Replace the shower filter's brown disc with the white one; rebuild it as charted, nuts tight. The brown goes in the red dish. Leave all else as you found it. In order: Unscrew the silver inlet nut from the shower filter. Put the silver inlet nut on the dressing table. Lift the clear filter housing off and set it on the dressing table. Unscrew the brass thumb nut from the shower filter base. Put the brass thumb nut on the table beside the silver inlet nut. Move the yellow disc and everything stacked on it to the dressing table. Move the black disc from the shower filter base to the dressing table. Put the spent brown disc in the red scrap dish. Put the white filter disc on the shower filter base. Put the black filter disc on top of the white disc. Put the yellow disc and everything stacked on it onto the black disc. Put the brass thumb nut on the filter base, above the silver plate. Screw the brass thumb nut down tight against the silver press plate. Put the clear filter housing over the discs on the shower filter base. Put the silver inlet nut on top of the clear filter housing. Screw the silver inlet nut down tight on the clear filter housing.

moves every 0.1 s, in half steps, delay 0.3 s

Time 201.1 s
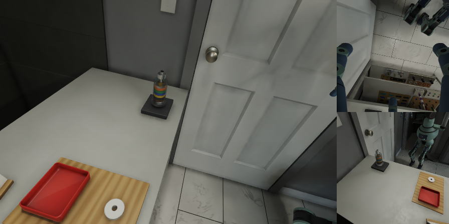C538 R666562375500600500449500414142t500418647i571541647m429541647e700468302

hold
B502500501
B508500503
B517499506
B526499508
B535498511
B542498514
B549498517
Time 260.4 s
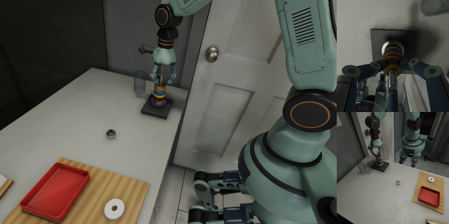C538 R504594422500600500566500575028t500479647i520511647m481511647e559483376

Rt500508496i490494494m512493493
Rt500513493i484491490m518490490
Rt500513494i483490491m518489490
Ri484491491m518490490
hold
hold
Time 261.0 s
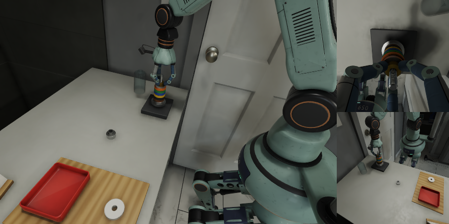C538 R504594422500600500566500575021t500482646i516510646m483509647e559483376

R500498500500490500500
R500498500500478500500
R500500500500464500500
R500498500500450500500
R500498500500434500500
R500500500500420500500i486489491
R500498500500408500500
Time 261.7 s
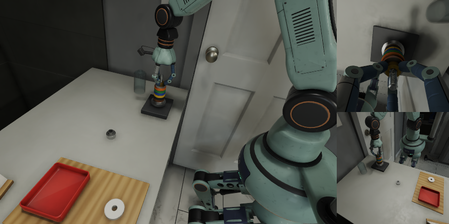C538 R504594422500600500550500587021t500482646i516510646m483509647e559483376

R500498500500398500500
R500498500500394500500
R500498500500396500500
R500498500500396500500
R500498500500396500500
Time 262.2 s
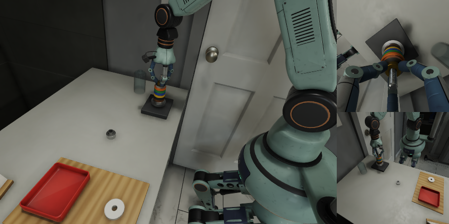C538 R504594422500600500471500596021t500482646i516510646m483509647e559483376

R500498498500394502500
R500498498500396502500
R500498500502396500500
R500498500502394500500
R500498498500396500500
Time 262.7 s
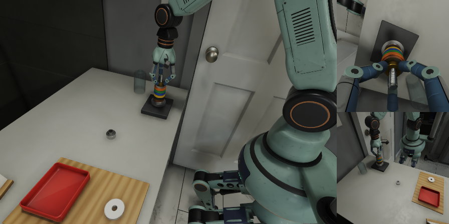C538 R504594422500600500404500529021t500482646i516510646m483509647e559483376

R500498500500394500500
R500498500500394500500
R500498498500396500500
R500498500500394500500
R500498500500396500500
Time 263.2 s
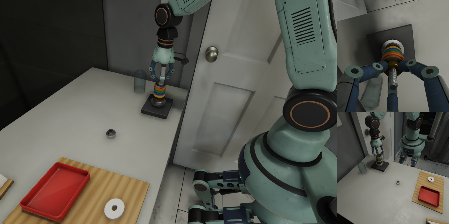C538 R504594422500600500422500437021t500482646i516510646m483509647e559483376

R500498500500394500500
R500498500500394500500
R500498500500394500500
R502498500500404500500
R502498500500438500500i486488492m518491491
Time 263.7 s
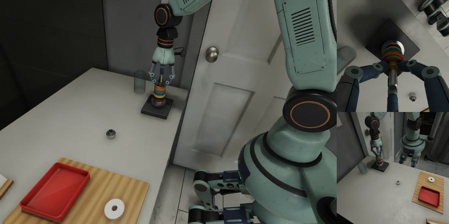C538 R504594422500600500509500400021t500482646i516510646m483509647e559483376

hold
R500498500500496502500
hold
R502500500
Rt500510496i489492494m513493494
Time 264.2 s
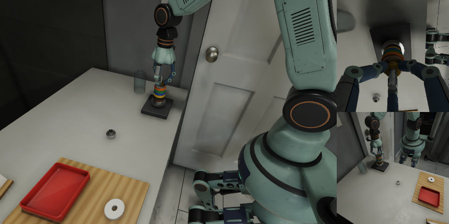C538 R504594422500600500561500421021t500482646i517509646m484509647e559483376

R502500500500502498500t500503499i496497498m505498498
R502500500500506498500t500499500i501501500m499501500
R500500500500514500500t500497500i503502500m497502500
R500500500500526500500t500495500i504503500m496502500
R500500500500548500500
R500500500500568500500i502501500
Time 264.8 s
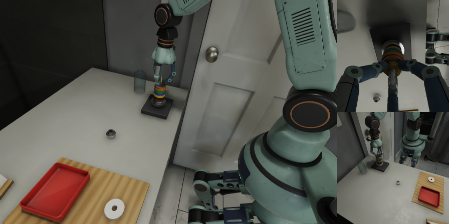C538 R504594422500600500560500420023t500481647i517509647m483510647e559483376

R500500500500586500500
R500500500500596500500m500500499
R500500500500604500500
R500500500500604500500i500501500
R500500500500604500500
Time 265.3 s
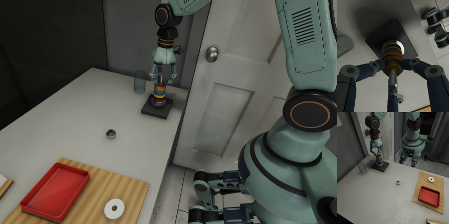C538 R504594422500600500514500401032t500476647i521512647m479512647e559483376

R500500500498604500500
R500500500498604500500
R500500500500604500500
R500500500500604500500
R500500500500606500500
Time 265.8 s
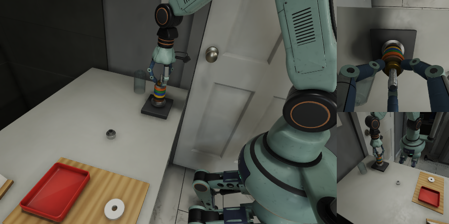C538 R504594422500600500426500433032t500476647i521512647m479512646e559483376

R500500500500606500500
R500500500500604500500
R500500500498602500500
R500500500498604500500
R500500500500604500500
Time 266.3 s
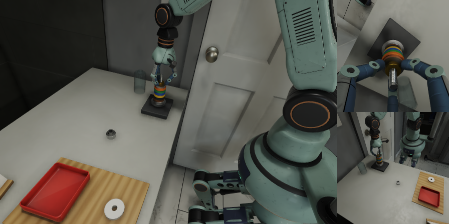C538 R504594422500600500403500524032t500476647i521513647m479512646e559483376

R500500500500606500500
R500500500500604500500
R502500500500604500500
R500500500500604500500
R500500500500606500500
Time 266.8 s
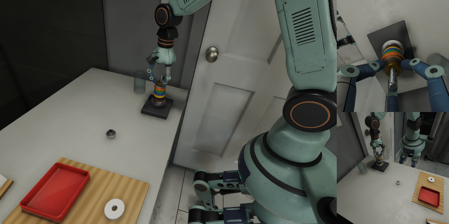C538 R504594422500600500465500594032t500476647i521513647m479512646e559483376

R500502500500606500500
R500500500500606500500
R500500500500606500500
R500500500500602500500
R500500498500602500500
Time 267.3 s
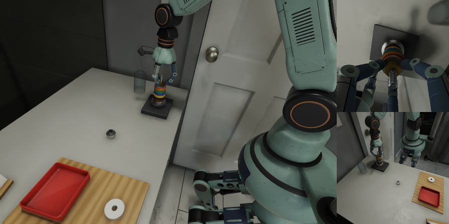C538 R504594422500600500558500582032t500476647i521513647m479512646e559483376

R500500500500604500500
R500500500500606500500
R500500500500598500500
R500500500500560500500
R500500500500522500500
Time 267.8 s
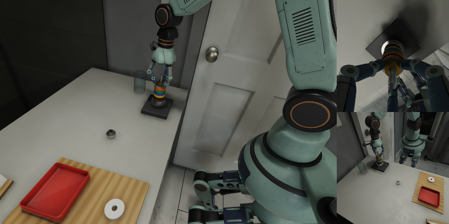C538 R504594422500600500600500498032t500476647i521513647m479512646e559483376

hold
hold
R500500500500498500500t500506500i496497500m504498500
R500500500500496500500
R500500500500494500500t500506500i496497500m504498500
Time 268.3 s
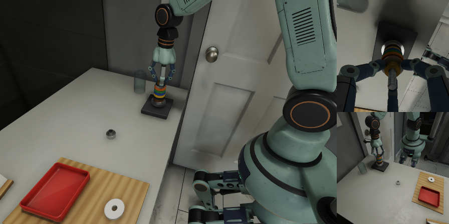C538 R504594422500600500588500453032t500476647i521513647m479512646e559483376

R500500500500490500500t500500499i495497500m504498500
R502500498500478500500i495497500m501500500
R502500498500466500500t500505498i497498498m503498498
R500500500500448500500t500512496i492495495m509495495
R498500500500430500500t500514495i490494494m512494494
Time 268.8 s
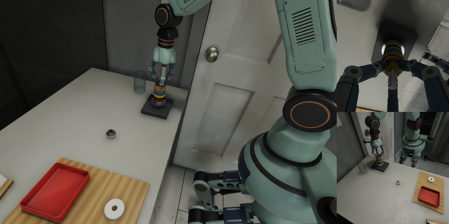C538 R504594422500600500591500459024t500479647i517510647m483510647e559483376

R500500500500412500500i490493494
R502500500500398500500t500511496i490492494
R502500500500390500500i489491493m512494494
R500500500500388500500t500513495i488490493m514493493
R500500500500388500500t500514494i486489492m515492492
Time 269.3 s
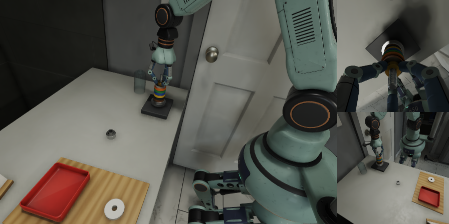C538 R504594422500600500598500520022t500481647i515510646m483509646e559483376

R500500500500388500500i486488491m516492492
R500500500500388500500
R500500500500390500500
R500500500502390500500
R500500500502388500500
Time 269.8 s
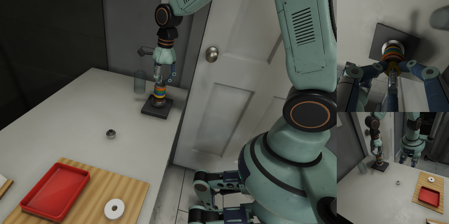C538 R504594422500600500532500595021t500482647i516510646m484509646e559483376

R500500498500388500500
R500500498500390500500
R500500500500390500500
R500500500500388500500
R500500498500388500500
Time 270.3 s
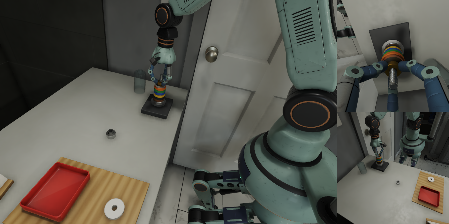C538 R504594422500600500435500576021t500482647i516510646m484510646e559483376

R500500498500390500500
R500500498500390500500
R500500498500388500500
R500500498500388500500i486487491
R500500498500388500500
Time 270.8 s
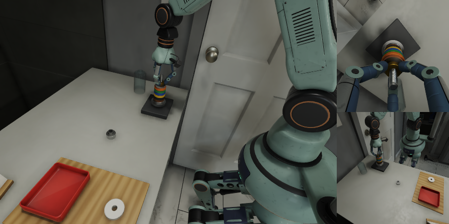C538 R504594422500600500402500482021t500482647i516510646m484509646e559483376

R500500498500388500500
R500500498500388500500
R500500498500390500500
R500500498500388500500
R502500498500388500500
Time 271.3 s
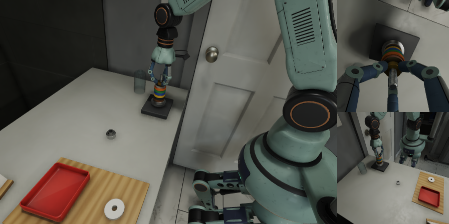C538 R504594422500600500465500406021t500482647i516510646m484509646e559483376

R502500498500396500500
R502500498500434500500
hold
hold
hold
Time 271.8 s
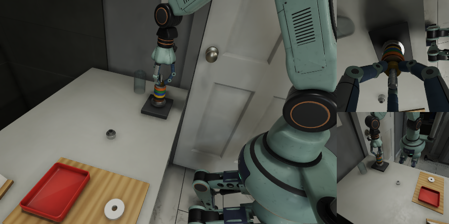C538 R504594422500600500558500419021t500481647i516510646m484509646e559483376

Rt500507497i493493496m508496496
R500500498498506500500t500501500i499500500m501500500
R500500498498516500500t500498500i502501500m498501500
R502500500500528500500t500496500i503502500m496502500
R502500500500548500500i503502500m496502500
R500500500500566500500t500498500
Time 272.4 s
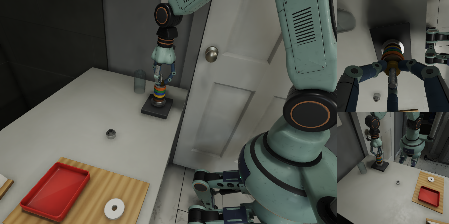C538 R504594421500600500559500420023t500480648i517510647m483509646e559483376

R500500500500584500500t500498500m499501500
R500500500500598500500t500499499
R500500500500604500500m499501500
R500500500500604500500
R500500500500604500500i501500500
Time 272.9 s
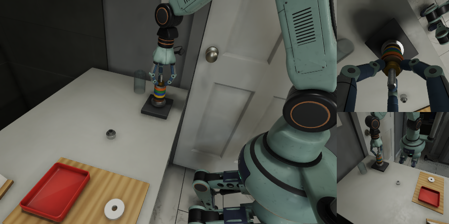C538 R504594421500600500505500400031t500476647i520512647m480512646e559482376

R498500500498604500500
R498502500498606500500
R500502500500606500500
R502500500500604500500
R500498500500604500500
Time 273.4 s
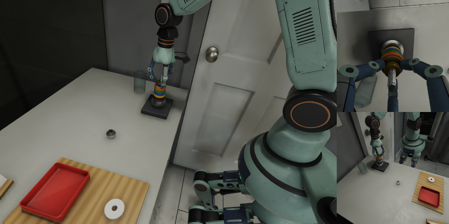C538 R504594421500600500420500440033t500475646i521512647m479512646e559482376

R500500502500604500500
R500500500500604500500
R500500500498604500500
R500500500498604500500
R500500500500604500500
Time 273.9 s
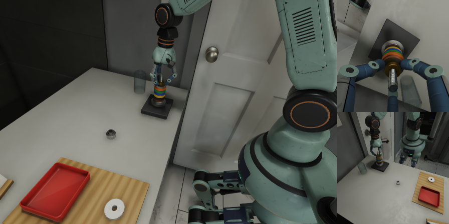C538 R504594422500600500406500533033t500475646i521512647m479512646e559482376

R500500500500604500500
R500500500500602500500
R500500500500604500500
R500500500500606500500
R500500500500604500500
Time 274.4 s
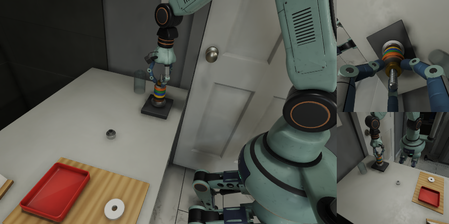C538 R504594421500600500473500596033t500475646i521512647m479512646e559483376

R500500500500604500500
R500500500500604500500
R500500500500604500500
R500500500500604500500
R500502500500604500500
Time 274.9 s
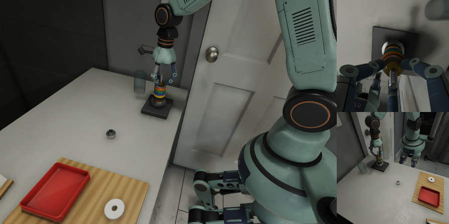C538 R504594421500600500565500576033t500475646i521512647m479512646e559483376

R500500500500604500500
R500500500500604500500
R500500500500598500500
R500500500500562500500
hold
